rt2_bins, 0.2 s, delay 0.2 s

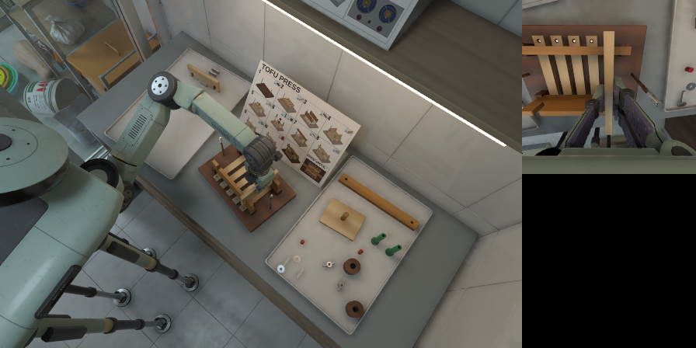R 502 -378 140, 0 0 -100, -36 -93 0, 11. Base. Camera 138 -581 1212, 34 19 -92, 49 -87 1

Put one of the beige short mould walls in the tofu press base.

0 128 128 124 128 128 128 241 128 128 128
